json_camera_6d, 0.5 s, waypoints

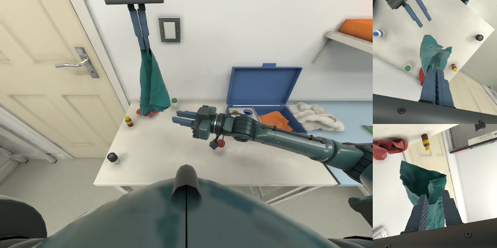R -29 -25 436, -91 -18 37, -39 67 -63, 24. L -107 -204 316, 0 67 74, -94 26 -24, 2. Base. Head 0 48. Camera 490, 0 -67 -74
{"right": {"position": [-0.029, -0.025, 0.436], "rotation": [0.135, 0.718, 0.682, -0.389, 0.672, -0.630], "gripper": 0.024}, "left": {"position": [-0.107, -0.204, 0.316], "rotation": [0.353, 0.697, -0.625, -0.936, 0.259, -0.239], "gripper": 0.002}, "base": [0.000, 0.000, 0.000], "head": [0.000, 0.838]}

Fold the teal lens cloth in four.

{"right": {"position": [-0.034, -0.048, 0.453], "rotation": [0.087, 0.695, 0.713, -0.236, 0.710, -0.663], "gripper": 0.024}, "left": {"position": [-0.107, -0.204, 0.316], "rotation": [0.354, 0.696, -0.625, -0.935, 0.260, -0.240], "gripper": 0.001}, "base": [0.000, 0.000, 0.000], "head": [-0.002, 0.836]}
